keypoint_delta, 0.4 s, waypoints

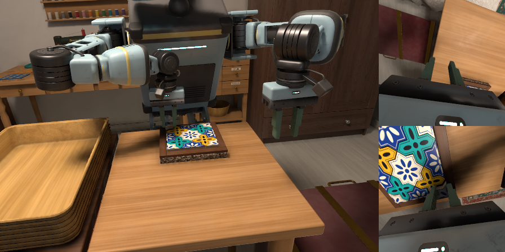R -87 372 808, -1 100 -1, -100 -1 -9, 26. L 217 291 553, 1 100 1, -99 1 -15, 34. Base. Camera 432, -2 43 90, 100 5 0

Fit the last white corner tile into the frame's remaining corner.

R500510500490501498512501500 L500500500 B500500500
